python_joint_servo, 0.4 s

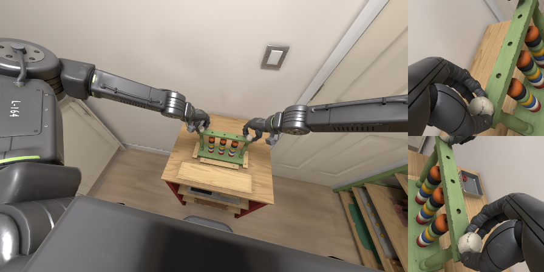R joints 117 38 -140 116 66 -19 44, 484 -103 1008, -1 0 -100, 66 75 -1, 20, tips 10 23 104, 20 56 105, 5 56 105, -9 36 47, -18 35 43. L joints 108 44 -128 118 55 -35 57, 486 105 1007, 0 0 -100, -79 62 0, 20, tips 13 -23 104, 20 -56 105, 4 -56 105, -9 -36 47, -18 -35 43. Torso joints 807. Base. Head 12 54. Camera 125 17 1467, 57 12 -81, 21 -98 0
right.servo_j([2.037, 0.664, -2.447, 2.016, 1.153, -0.337, 0.769])
right.gripper.move(0.020)
right.move_thumb(0.010, 0.023, 0.104)
right.move_index(0.020, 0.056, 0.105)
right.move_middle(0.005, 0.056, 0.105)
right.move_ring(-0.009, 0.036, 0.047)
right.move_little(-0.018, 0.035, 0.043)
left.servo_j([1.880, 0.763, -2.229, 2.068, 0.957, -0.605, 0.987])
left.gripper.move(0.020)
left.move_thumb(0.013, -0.023, 0.104)
left.move_index(0.020, -0.056, 0.105)
left.move_middle(0.004, -0.056, 0.105)
left.move_ring(-0.009, -0.036, 0.047)
left.move_little(-0.018, -0.035, 0.043)
torso.move(0.807)
base.move(0.000, 0.000, 0.000)
head.move(0.210, 0.944)

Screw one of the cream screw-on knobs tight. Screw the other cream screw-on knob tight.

right.servo_j([1.858, 0.703, -2.195, 2.125, 0.787, -0.883, 1.484])
right.gripper.move(0.006)
right.move_thumb(0.016, 0.045, 0.097)
right.move_index(0.018, 0.047, 0.103)
right.move_middle(0.005, 0.047, 0.101)
right.move_little(-0.018, 0.034, 0.043)
left.servo_j([1.811, 0.782, -2.153, 1.873, 1.835, -0.505, -0.339])
left.gripper.move(0.005)
left.move_thumb(0.014, -0.044, 0.097)
left.move_index(0.018, -0.046, 0.102)
left.move_middle(0.005, -0.046, 0.101)
left.move_little(-0.018, -0.035, 0.042)
